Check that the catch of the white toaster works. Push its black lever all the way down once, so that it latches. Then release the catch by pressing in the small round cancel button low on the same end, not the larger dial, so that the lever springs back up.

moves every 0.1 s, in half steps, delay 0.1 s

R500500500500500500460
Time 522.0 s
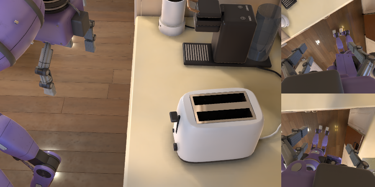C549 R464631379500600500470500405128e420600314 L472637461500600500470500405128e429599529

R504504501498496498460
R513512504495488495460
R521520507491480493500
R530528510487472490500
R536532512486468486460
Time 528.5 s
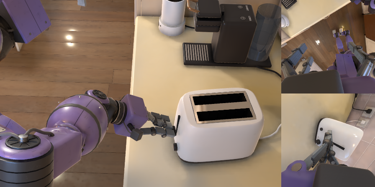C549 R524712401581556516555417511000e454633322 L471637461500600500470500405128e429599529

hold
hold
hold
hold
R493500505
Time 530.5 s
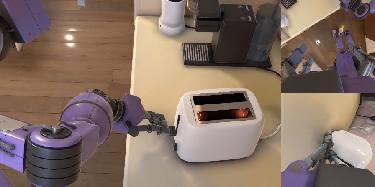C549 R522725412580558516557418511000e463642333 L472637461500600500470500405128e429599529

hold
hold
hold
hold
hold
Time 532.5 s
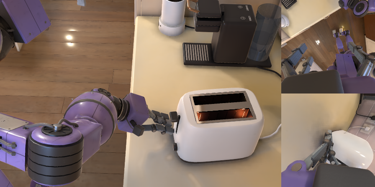C549 R525725413580558515557418511000e464642335 L471637461500600500470500405128e429599529

hold
hold
hold
hold
hold
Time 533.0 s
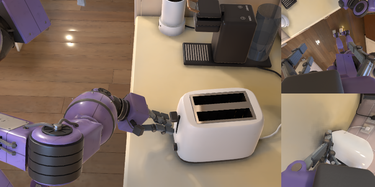C549 R525725413580558515557418510000e464642335 L471637461500600500470500405128e429599529

R492498499
R473496497500498498540
R453484496500498500540
R439470496500500500540
R433450498500500500540
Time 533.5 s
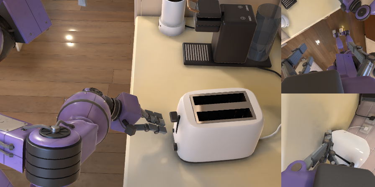C549 R518722412580557515556418511000e463641333 L472637461500600500470500405128e429599529

R436434500500500500540
R444422501500500500540
R450418500500500500540
R458420501500500500540
R468428502500500500540
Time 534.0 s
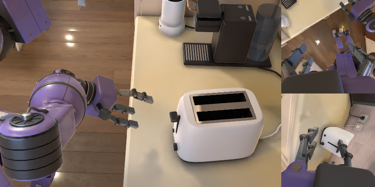C549 R502703412581557516556418511085e457627330 L472637461500600500470500405128e429599529

R478444501500500500533e470444502
R486462502e475448509
R494480501
R498494500
hold
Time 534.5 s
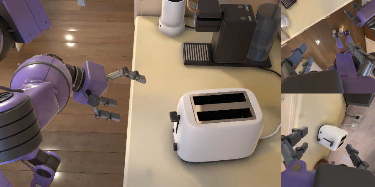C549 R497691413581557516556418511128e450614330 L472637461500600500470500405128e429599529

hold
hold
hold
hold
hold
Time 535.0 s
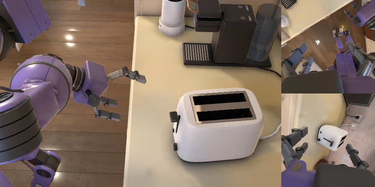C549 R498691413581557516556418511128e450614330 L472637461500600500470500405128e429599529

hold
hold
hold
hold
hold
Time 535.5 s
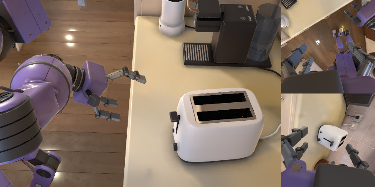C549 R498691413581557516556418511128e450614330 L472637461500600500470500405128e429599529

hold
hold
hold
hold
hold
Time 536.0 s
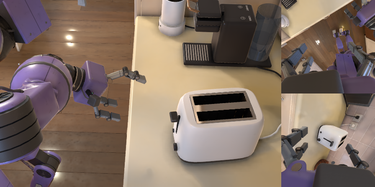C549 R498691413581557516556418511128e450614330 L472637461500600500470500405128e429599529

done
